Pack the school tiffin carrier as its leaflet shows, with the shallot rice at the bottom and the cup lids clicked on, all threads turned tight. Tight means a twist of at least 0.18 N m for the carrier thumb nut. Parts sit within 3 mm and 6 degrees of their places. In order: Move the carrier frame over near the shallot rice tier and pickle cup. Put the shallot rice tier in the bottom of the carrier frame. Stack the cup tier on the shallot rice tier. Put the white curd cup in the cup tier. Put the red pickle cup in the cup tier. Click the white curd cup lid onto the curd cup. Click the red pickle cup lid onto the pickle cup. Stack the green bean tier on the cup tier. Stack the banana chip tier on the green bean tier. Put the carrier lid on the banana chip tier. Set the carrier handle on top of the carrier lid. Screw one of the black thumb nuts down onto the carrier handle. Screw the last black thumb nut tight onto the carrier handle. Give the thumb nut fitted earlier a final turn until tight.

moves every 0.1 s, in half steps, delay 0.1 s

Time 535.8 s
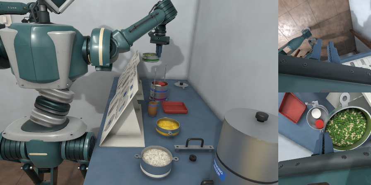C522 R536560552501600500417501556002e530495478 L351552545500600500556500583018e301502489

R500498500502500501500
hold
hold
R514498487
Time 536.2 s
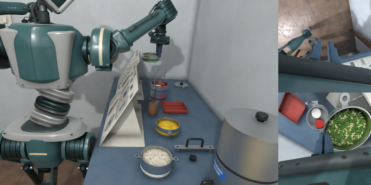C522 R536560552500600500417500556002e530495478 L351552545500600500556500583018e301502489

R529498473
R546498459
R558500450499498502500
R558512450
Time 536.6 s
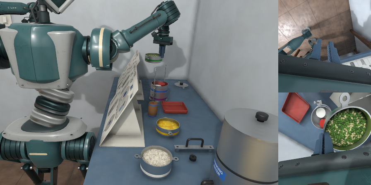C522 R542560547500600500417500556002e533497472 L351552545500600500556500583018e301502489

R552526456499500502500
R532536472
R510542490
R501536498
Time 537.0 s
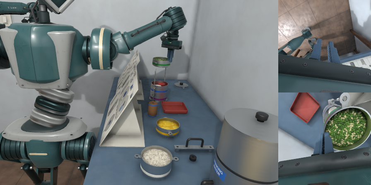C522 R552566538499600499417499556002e538502465 L351552544500600500556500583018e301502489

R500526500502500501500
R500520500
R500518500
R500510500
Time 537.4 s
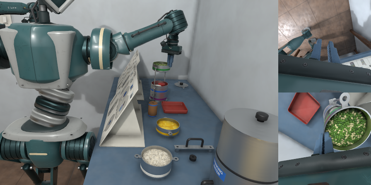C522 R552572537499600500417499556002e540505464 L351552545500600500556500583018e301502489

R500502500
hold
hold
R500520500
R499544502
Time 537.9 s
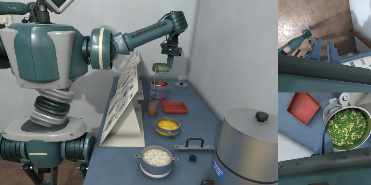C522 R552574537499600500417499555002e540506465 L351552545500600500556500583018e301502489

R499564502499500502500
R499570502
R500562500
R500546500
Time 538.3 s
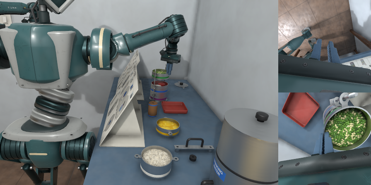C522 R552587538499600499417499555002e541510467 L351552545500600500556500583018e301502489

R499532502
R500522500
R500510500
R500502500
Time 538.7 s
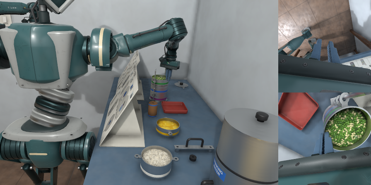C522 R552595537499600499417499555002e542513469 L351552545500600500556500583018e301502489

hold
hold
R500500500500500500515
hold
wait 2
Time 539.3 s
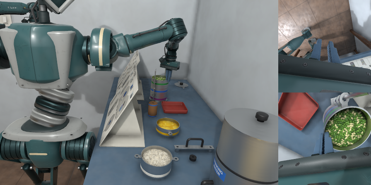C522 R552595537499600499417500555002e541513469 L351552545500600500556500583018e301502489

hold
hold
hold
hold
R500488500
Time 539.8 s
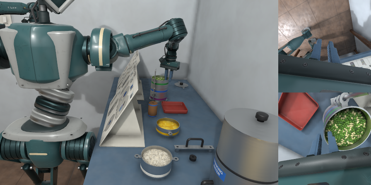C522 R552595537499600499417499555017e541513469 L351552545500600500556500583018e301502489

R500466500
R501448487
R502442464500496500500
R504460443500492500505e506482437
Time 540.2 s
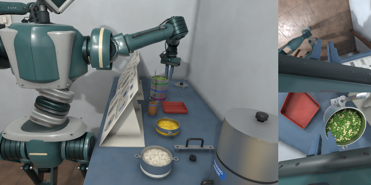C522 R552586534498600499416499554017e542510463 L351552545500600500556500583018e301502489

R504490427500490500500e498472435
R505510418498488499500e490464435
R505516404498484499504e483456431
R506520387500478500500e474448424
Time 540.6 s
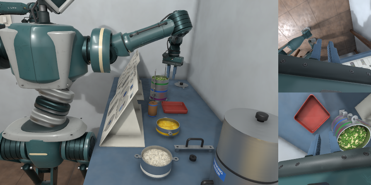C522 R553586517499600500411499546026e540503448 L351552545500600500556500583018e301502489

R508522371500474500505
R506524366498472499500
R507524369499470497505
R507522369500470500500
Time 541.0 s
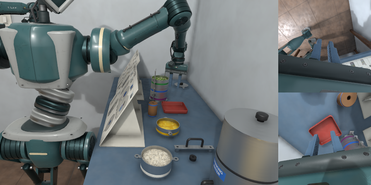C522 R554591489500600500403500526036e532493430 L351552544500600500556500583018e301502489

R508522367500472500504
R506526370498474499500
R505528379498476499500
R505528397500480500500
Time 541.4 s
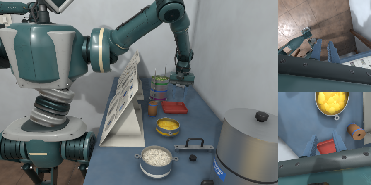C522 R555595464500600500400500508040e525491418 L351552544500600500556500583018e301502489

R505530421500486500503
R503530449498490499500
R502524471
hold
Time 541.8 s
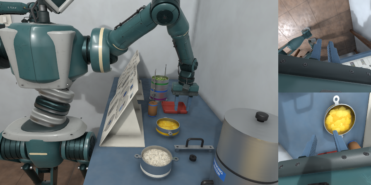C522 R556602449500600500400500498043e521493409 L351552544500600500556500583018e301502489

R501502498500500500500
R500500500
hold
R500510500500500500490
R499532502
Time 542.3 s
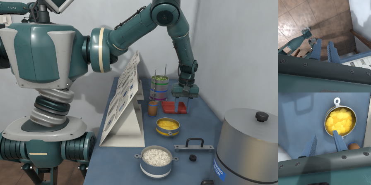C522 R556603448500600500400500498043e521493409 L351552544500600500556500583018e301502489

R500556504500498500479e532528516
R500572504e543538526
R498574503e543536531
R499560502e533530527
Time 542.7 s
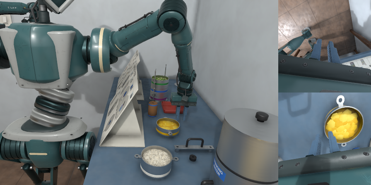C522 R556615449500600500400500497020e527499412 L351552544500600500556500583018e301502489

R499538502e520520518
R500516500e510508508
Re503502502
hold
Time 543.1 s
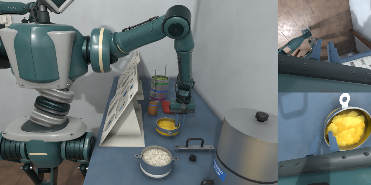C522 R556622449500600500400500497020e533503416 L351552545500600500556500583018e301501489

hold
R500500500500498500480
hold
hold
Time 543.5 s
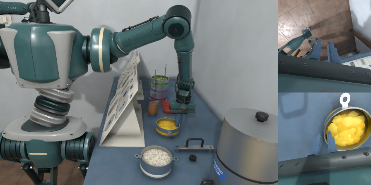C522 R556622449500600500400500496010e533503416 L351552544500600500556500583018e301502489

hold
R499490502
R499468502
R499444511500492500500
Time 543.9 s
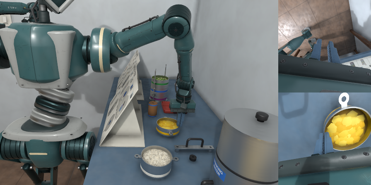C522 R556621450500600500400500496002e532503416 L351552545500600500556500583018e301502489

R495424525500476500500
R494410540500460500500
R493402549500448500500
R492398551500440500500e471486477
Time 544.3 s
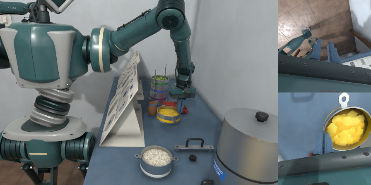C522 R555604456500600500403500474002e526496412 L351552545500600500556500583018e301501489

R492398551500434500500e478494478
R494396552500428500500e487498486
R493400553500426500500e497504494
R492404555500426500500e510516499
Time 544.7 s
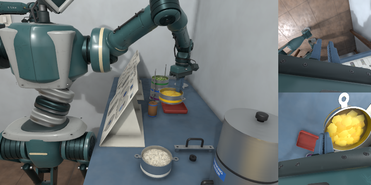C522 R554581467501600500428500430002e521493408 L351552544500600500556500583018e301502489

R492410560500424500500e522520510
R493418567500424500500
R491428577499424502500
R490444588500424500500
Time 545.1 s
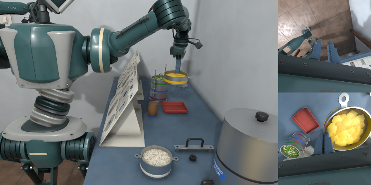C522 R552560483500600500484500401002e527497413 L351552544500600500556500583018e301502489

R487466601500424500500
R488486608500426500500
R488500612500428500500
R488508608500434500500
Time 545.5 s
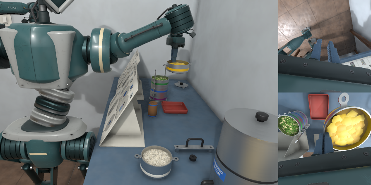C522 R549556503500600499533499406002e536501426 L351552545500600500556500583018e301502489

R490510593501446498500
R490508579503456499500
R490506572503462499500
R492508564500468500500e504518566
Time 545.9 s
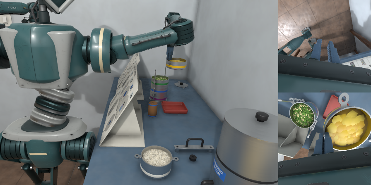C522 R546558525500600500569500428002e545515451 L351552544500600500556500583018e301502489

R495510559500474500500e489472553
R492506555503476499500e481452547
R491504550503480499500
R491502536501486498500
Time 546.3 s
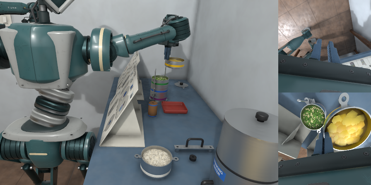C522 R546560536500600500581500441002e542509461 L351552544500600500556500583018e301502489

R495500518
hold
hold
R500498500
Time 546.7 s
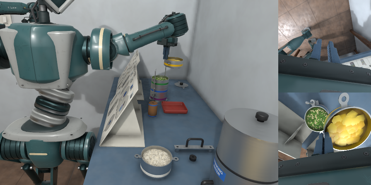C522 R545561538500600500583500444002e541507463 L351552544500600500556500583018e301502489

R493498508
R479498521
R463498534497502501500
R449500547
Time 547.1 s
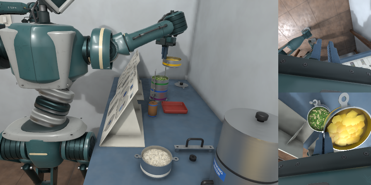C522 R542560541500600500582499443002e540506465 L351552544500600500556500583018e301502489

R443508553
R446522552500502500500
R461534538
R480542519
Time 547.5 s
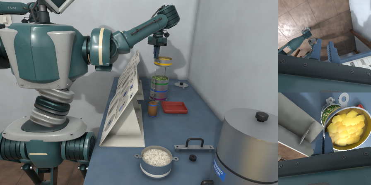C522 R530565552500600498582499442002e532500479 L351552545500600500556500583018e301502489

R495540504
R501532498
R501524498
R500520500
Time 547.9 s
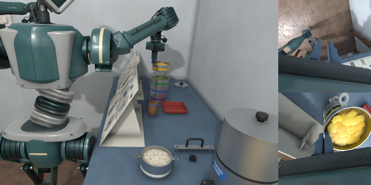C522 R529572553500600499582499442002e533502480 L351552545500600500556500583018e301502489

R500514500
R500506500
hold
hold
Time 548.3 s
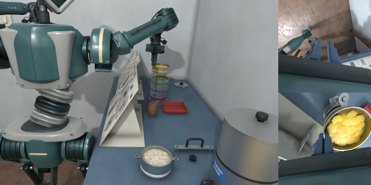C522 R529574553500600499582499442002e533503481 L351552545500600500556500583018e301502489

R500520500
R498540499497502501500
R499546497
R500538500
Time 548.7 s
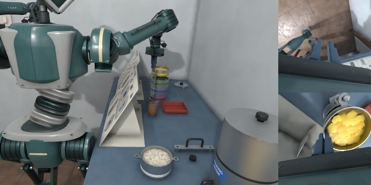C522 R529581553499600498581499442002e533505482 L351552545500600500556500583018e301502489

R500530500
R500522500
R500512500
hold
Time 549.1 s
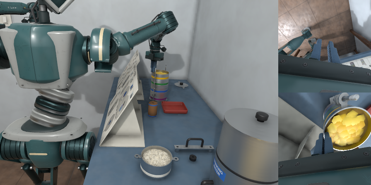C522 R529586553500600498581499442002e533506484 L351552544500600500556500583018e301502489

hold
R500500500
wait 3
R500502500500500500516
hold
hold
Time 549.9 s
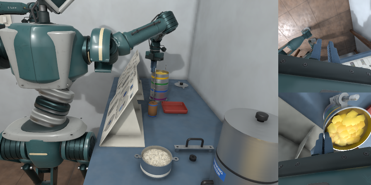C522 R529586553500600498581499442003e533506484 L351552544500600500556500583018e301502489

hold
R500498500 L501500498
R501482498 L510500487
R502460497 L524500470
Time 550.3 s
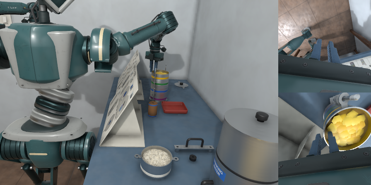C522 R529585553500600498581499442018e533506483 L351552544500600500556500583018e301502489

R519442483502504501500 L537498450
R542434466503508499504 L547498437
R565430449505514496500 L561498424
R582428438506520494508 L568500414
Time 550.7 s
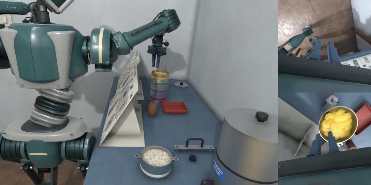C522 R535573548500600500579500438022e537504472 L360552533500600500556500583018e301499487

R591434432506524494500 L568500410e518470496
R593442428504526493504 L567498413e524466497
R593458428505528491500e512512429 L561498424e526470503
R595472427505528491500e501494432 L548500438e525476505
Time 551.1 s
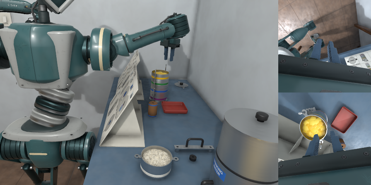C522 R554559533504600504566500425031e543510455 L375552514499600501556500583018e306493487

R599490425506530490504e498490435 L539500451e523478504
R601518421506532490500e494488437 L531500460
R597550424504534489505 L521500475
R588576432504534489500
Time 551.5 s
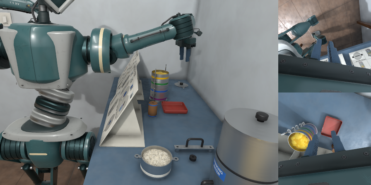C522 R575560517512599507548500412039e542508442 L382552504499600500556500583018e310489487

R572594444503532490504 L501500498
R561606452503530490500 L500500500
R556614458503530490503
R551614462503528490500
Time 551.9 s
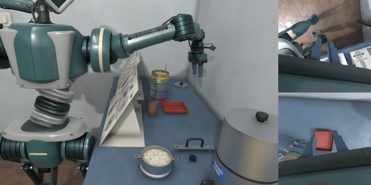C522 R590581505521598506526500404047e543510439 L383552503500600500556500583018e310489487

R545606464501522489500
R539592467500518491500
R531572476501514494503
R523552483500508496500
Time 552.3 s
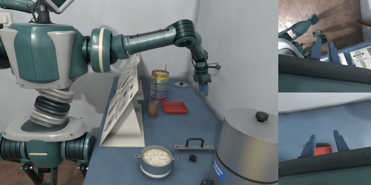C522 R598601499527596503512500401047e544514442 L383552503500600500556500583018e310489487

R513532489499504497500
R505512496500502500500
R501502498
hold
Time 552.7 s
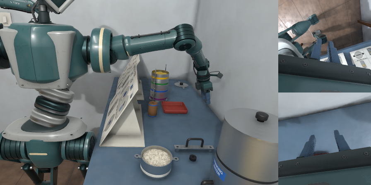C522 R602609496529596502508500400050e545518444 L383552503500600500556500583018e310489487

hold
hold
hold
R499500502
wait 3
B502500500
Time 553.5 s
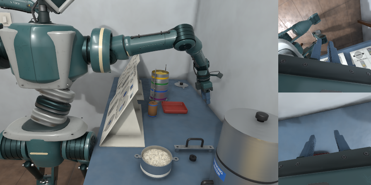C522 R602609496529596502508500400050e545518444 L383552503500600500556500583018e310489487

B508500500
B516500500
B525500500
B533500500
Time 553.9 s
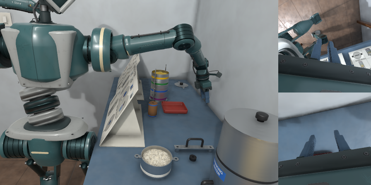C522 R601609501529596502508500400050e545518447 L383552508500600500556500583018e310489491

R501500503 B541500500
B547500500
B554500500
B559499500
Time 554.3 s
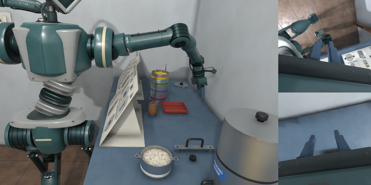C522 R601609519529596503508500400050e545518464 L382552526500600500556500583018e309489507

B562499499
B566500499
B569500500
B571500500
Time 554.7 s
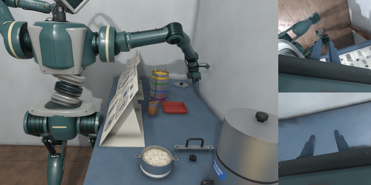C522 R600609547529596502508500400050e544518491 L381552554500600500556500583018e309489535

B571500500
B569500500
B567500500
B564500500
